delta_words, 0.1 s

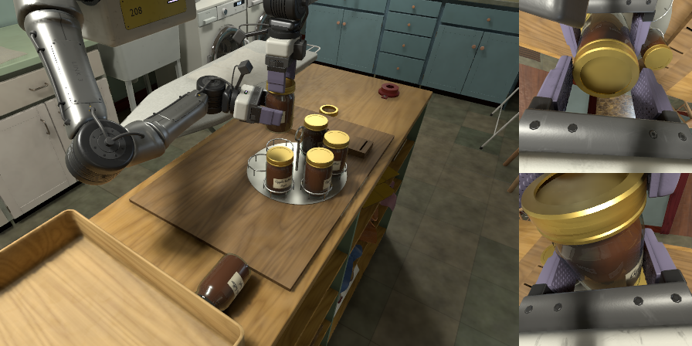R 48 428 789, 98 15 -16, -16 0 -99, 72. L 53 350 788, 0 100 0, 35 0 94, 69. Base. Camera 658, 0 62 78, 100 0 0

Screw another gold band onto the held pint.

R up 2 tipaway 0 close 13 L left 1 down 3 near 1 cw 28 close 12
